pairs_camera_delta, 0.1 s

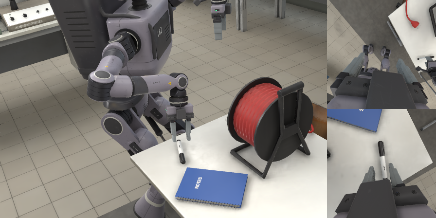R 66 105 1515, 8 98 18, -99 9 -10, 42. L 233 -315 1681, 12 85 51, -28 52 -81, 94. Camera 1681, -12 -85 -51

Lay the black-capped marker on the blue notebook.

R: position x=-8 y=+29 z=+1 rotation rx=+3.0 ry=+4.1 rz=-1.9 grip=-5 | L: position x=+0 y=+0 z=+0
